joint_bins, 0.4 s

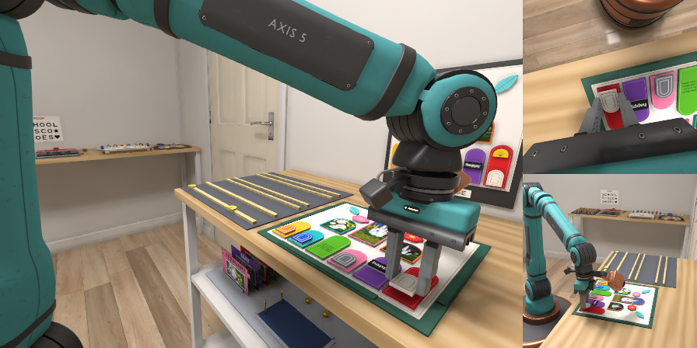R joints 73 2 111 0 67 -38, 234 -564 33, 0 0 -100, 58 82 0, 29. Base. Camera -111 -457 249, 93 29 -23, 30 -95 1

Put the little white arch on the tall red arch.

128 129 130 128 125 126 91 128 128 128
